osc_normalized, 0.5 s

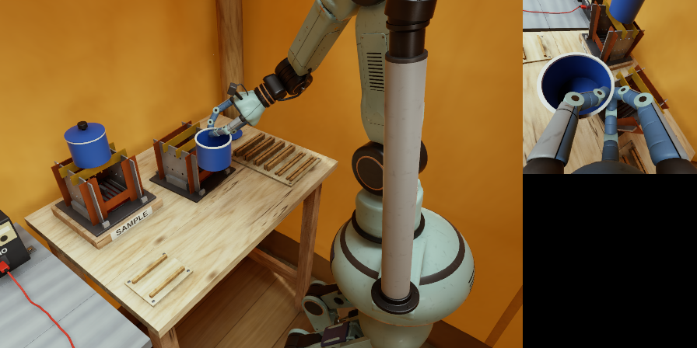R 409 -10 201, 68 48 -55, 52 -85 -10, 0, tips 0 -8 146, 5 4 145, -4 5 145. Base. Camera -66 743 730, 33 -73 -60, -91 -41 0

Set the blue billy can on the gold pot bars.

[0.438, -0.408, 0.131, 0.081, 0.044, -0.529, 0.51, 0.000, 0.000, 0.000, 0.000, 0.000, 0.000, 0.000, 0.000, 0.000, 0.000, 0.000, 0.000]
